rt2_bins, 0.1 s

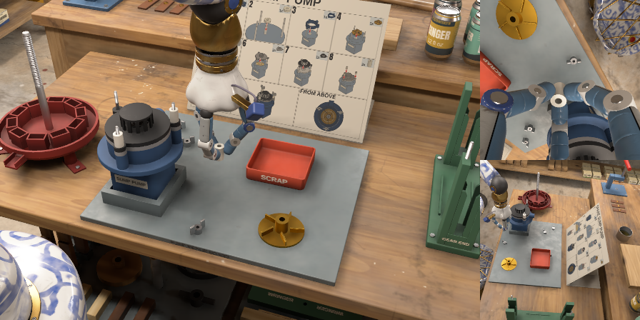R 412 -205 1001, 0 0 -100, -44 90 0, 10, tips 0 -14 145, 11 6 145, -11 6 145. Base. Camera -247 -452 1530, 75 24 -62, 31 -95 1

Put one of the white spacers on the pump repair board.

0 126 122 111 128 128 127 255 128 128 128 128 128 128 128 128 128 128 128 128
